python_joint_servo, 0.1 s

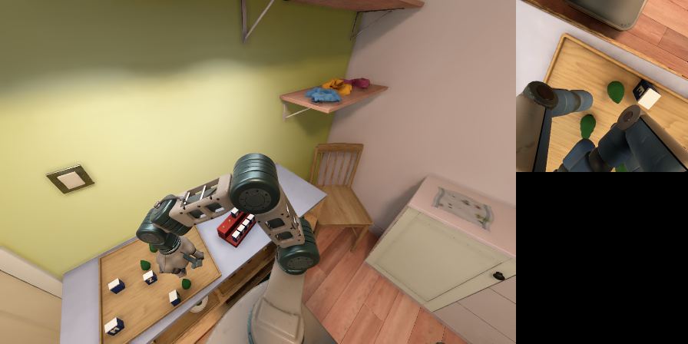R joints 61 -113 18 108 3 54 -20, 374 135 936, 1 -2 -100, 35 94 -2, 34, tips 0 -27 157, -23 0 98, 0 26 157, -21 0 125. Torso joints 591. Base. Camera 6 108 1575, 61 -50 -62, -64 -77 0
arm.servo_j([1.071, -1.973, 0.322, 1.891, 0.044, 0.938, -0.352])
arm.gripper.move(0.034)
arm.move_thumb(0.000, -0.027, 0.157)
arm.move_index(-0.023, 0.000, 0.098)
arm.move_middle(0.000, 0.026, 0.157)
arm.move_ring(-0.021, 0.000, 0.125)
torso.move(0.591)
base.move(0.000, 0.000, 0.000)

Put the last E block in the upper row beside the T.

arm.servo_j([0.996, -1.997, 0.411, 1.815, 0.016, 0.915, -0.369])
arm.move_middle(0.000, 0.027, 0.157)
arm.move_ring(-0.021, 0.000, 0.124)
